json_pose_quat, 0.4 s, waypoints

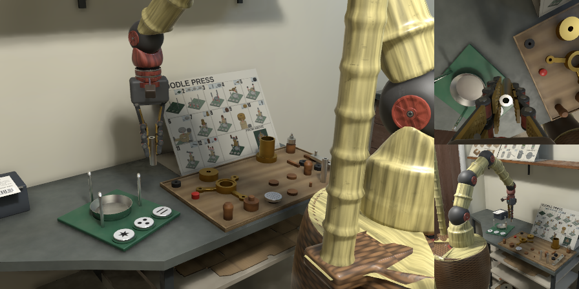R 603 276 963, -1 -1 -100, -20 -98 1, 16. Base. Camera -429 566 1372, 85 -39 -35, -41 -91 1
{"arm": {"position": [0.603, 0.276, 0.963], "rotation": [0.005, 0.995, -0.099, -0.004], "gripper": 0.016}, "base": [0.000, 0.000, 0.000]}

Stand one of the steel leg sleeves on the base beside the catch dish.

{"arm": {"position": [0.630, 0.395, 0.969], "rotation": [0.000, 0.997, -0.083, -0.004], "gripper": 0.000}}
